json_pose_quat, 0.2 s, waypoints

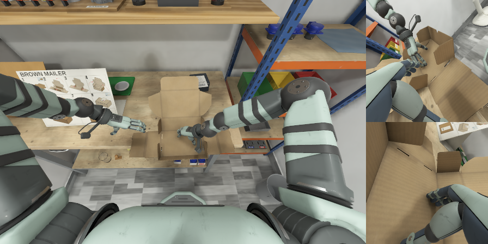R 434 -18 915, 0 -1 -100, 52 86 -1, 81, tips 13 -9 104, 18 88 105, 4 89 105, -10 89 102. L 412 246 1025, 0 -3 -100, -7 100 -3, 81, tips 16 31 89, 18 -110 90, 3 -111 91, -11 -112 87. Base. Head 0 56. Camera 123 1 1544, 56 0 -83, 0 -100 0
{"right": {"position": [0.434, -0.018, 0.915], "rotation": [0.004, 0.267, 0.964, -0.006], "gripper": 0.081, "thumb": [0.013, -0.009, 0.104], "index": [0.018, 0.088, 0.105], "middle": [0.004, 0.089, 0.105], "ring": [-0.010, 0.089, 0.102]}, "left": {"position": [0.412, 0.246, 1.025], "rotation": [0.001, -0.037, 0.999, -0.015], "gripper": 0.081, "thumb": [0.016, 0.031, 0.089], "index": [0.018, -0.110, 0.090], "middle": [0.003, -0.111, 0.091], "ring": [-0.011, -0.112, 0.087]}, "base": [0.000, 0.000, 0.000], "head": [-0.001, 0.978]}

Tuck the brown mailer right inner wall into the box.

{"right": {"position": [0.432, -0.022, 0.907], "rotation": [-0.003, 0.267, 0.963, -0.023], "thumb": [0.013, -0.009, 0.103], "index": [0.017, 0.088, 0.105], "middle": [0.003, 0.083, 0.107]}, "left": {"position": [0.414, 0.243, 1.025], "rotation": [-0.012, -0.048, 0.998, -0.026], "thumb": [0.013, 0.032, 0.088], "index": [0.018, -0.111, 0.089], "ring": [-0.010, -0.112, 0.087]}}
